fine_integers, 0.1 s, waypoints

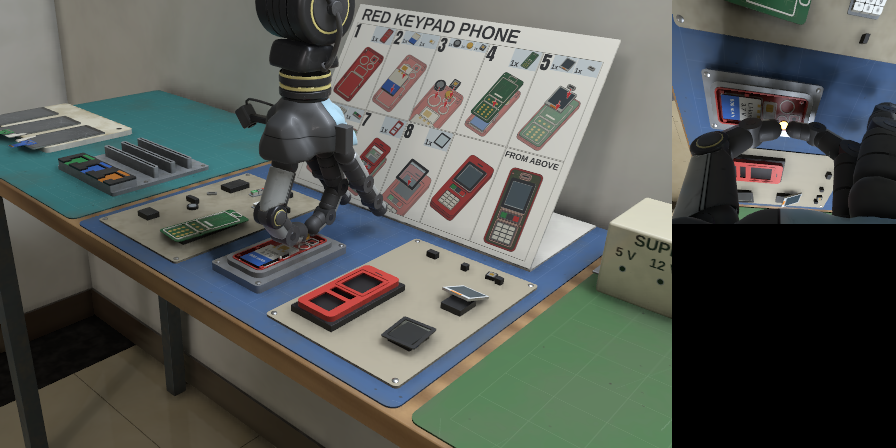R 694 -230 29, 1 -1 -100, 97 -24 1, 5, tips 0 -15 158, 30 118 163, 0 13 160, -30 118 163. Camera -11 -569 398, 84 35 -41, 40 -92 3
69441,-23044,2946,24647,19291,11,478,0,-1522,15793,3034,11815,16272,0,1287,15990,-3034,11798,16287

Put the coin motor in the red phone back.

69347,-23011,2791,24787,19183,-23,307,0,-1377,15807,3034,12215,15917,0,1158,15990,-3034,12202,15928
